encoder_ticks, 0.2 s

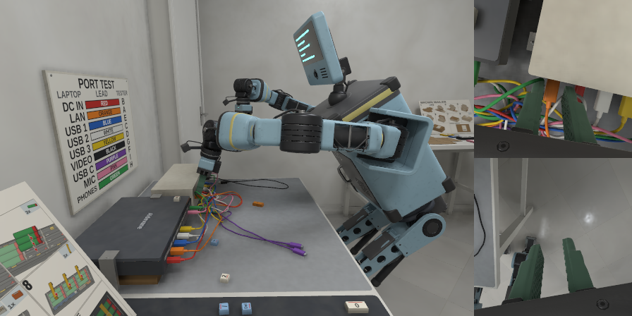R joints 147 49 -90 99 -73 102 -148, 511 -260 207, 3 2 -100, 35 -94 0, 23. L joints 135 33 -103 83 86 -73 53, 664 196 72, 32 0 -95, 2 -100 0, 21. Torso joints 304. Base. Camera 513 1049 398, 2 -97 -25, -100 -2 -3
3716,2603,1021,3180,1219,3211,367,23,3586,2418,879,2991,3022,1220,2646,21,304,0,0,2048

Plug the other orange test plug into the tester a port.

3716,2602,1021,3180,1219,3212,368,23,3619,2460,886,3086,3028,1200,2664,27,304,0,0,2048
